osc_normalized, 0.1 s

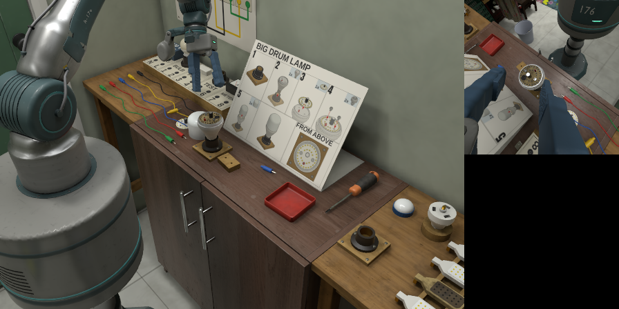R 524 -70 190, -52 -29 -80, -9 96 -28, 62. Base. Camera -466 -731 863, 69 39 -62, 46 -88 -4

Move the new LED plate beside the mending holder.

[0.022, 0.116, -0.108, 0.024, 0.102, 0.190, -0.38, 0.000, 0.000, 0.000]
